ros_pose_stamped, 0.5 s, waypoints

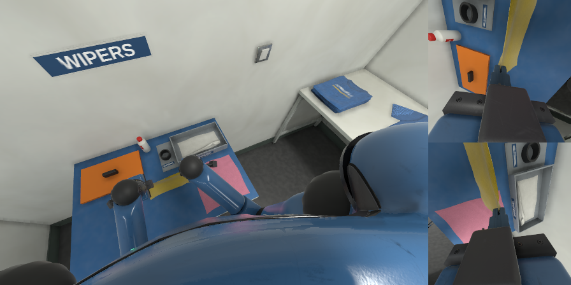R 391 10 178, 37 6 -93, 92 11 38, 2. L 367 209 177, 38 6 -92, -92 -11 -38, 2. Base. Head -16 58. Camera 96 -18 853, 51 -14 -85, -27 -96 0
right_pose: {position: {x: 0.3909, y: 0.0102, z: 0.1777}, orientation: {x: 0.650, y: 0.736, z: 0.147, w: 0.123}}
right_gripper: {position: 0.0025}
left_pose: {position: {x: 0.3665, y: 0.2087, z: 0.1771}, orientation: {x: -0.736, y: 0.649, z: -0.126, w: 0.148}}
left_gripper: {position: 0.0022}
base: {forward: 0.0000, left: 0.0000, turn_left: 0.000}
head: {pan: -0.276, tilt: 1.014}

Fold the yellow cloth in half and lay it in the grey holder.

right_pose: {position: {x: 0.4866, y: -0.0684, z: 0.1896}, orientation: {x: 0.642, y: 0.734, z: 0.168, w: 0.146}}
right_gripper: {position: 0.0052}
left_pose: {position: {x: 0.4616, y: 0.1290, z: 0.1893}, orientation: {x: -0.733, y: 0.643, z: -0.145, w: 0.167}}
left_gripper: {position: 0.0000}
base: {forward: -0.0001, left: 0.0000, turn_left: 0.000}
head: {pan: -0.274, tilt: 1.012}
